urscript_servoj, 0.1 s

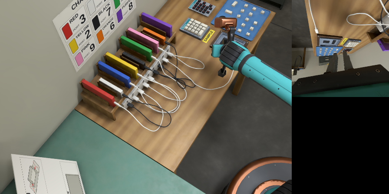R joints 26 -9 117 -39 39 59, 581 -350 155, 37 -61 -70, 87 49 3, 18. Camera 380 472 1199, 30 -39 -87, -86 -51 -6
servoj([0.4529, -0.1632, 2.0378, -0.6769, 0.6723, 1.0362])
rq_move(213)

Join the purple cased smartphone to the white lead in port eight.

servoj([0.4405, -0.1608, 2.0833, -0.9258, 0.7309, 1.3698])
